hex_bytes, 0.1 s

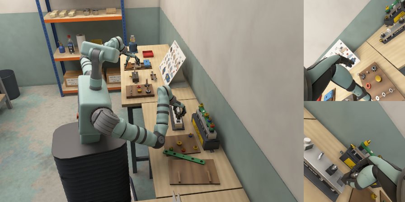R 158 896 1196, 0 100 0, 100 0 3, 17, tips 12 25 104, 17 54 105, 3 54 105. L -155 737 1595, 0 100 0, -96 0 -28, 81, tips 13 10 103, 18 -89 104, 3 -90 105. Base. Camera 1002, -1 55 83, 100 1 0

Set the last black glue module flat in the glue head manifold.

8077FA814800800800FA3800800800800800800800800800800800800800800800000800800800800800800800800800800800800
